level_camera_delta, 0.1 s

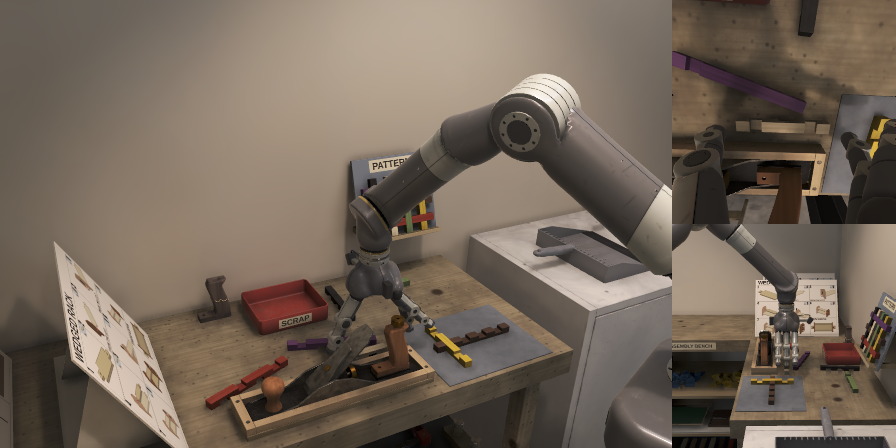R 85 740 1097, 1 100 1, 90 -1 43, 152, tips 0 -92 176, 30 125 157, 0 90 178, -30 122 159. Base. Camera 793, 0 41 91, 100 -1 0

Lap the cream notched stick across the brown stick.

R501508500500499500500t500500500i500499500m500500501r500503497 B500500500
